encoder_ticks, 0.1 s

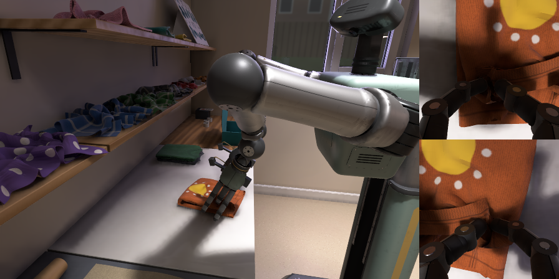R joints 111 15 -121 133 -63 -26 -68, 435 -60 809, 42 8 -90, 4 -100 -7, 3, tips 0 -12 144, 23 93 137, 0 9 145, -23 91 138. L joints 108 23 -119 133 -58 -27 -90, 441 53 807, 39 -17 -90, -25 -96 8, 7, tips 0 15 144, 23 -91 138, 0 -9 146, -23 -92 138. Torso joints 625. Base. Camera 364 789 1268, 15 -93 -32, -99 -17 2
3313,2224,668,3564,1329,1751,1271,3,0,-12,144,23,93,137,0,9,145,-23,91,138,3273,2310,691,3557,1383,1737,1025,7,0,15,144,23,-91,138,0,-9,146,-23,-92,138,625,0,0,2048

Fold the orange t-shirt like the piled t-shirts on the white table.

3314,2227,667,3569,1329,1749,1271,35,0,-27,145,23,102,130,0,25,147,-23,102,129,3274,2315,690,3559,1384,1737,1022,34,0,26,145,23,-102,130,0,-24,147,-23,-102,130,625,0,0,2048
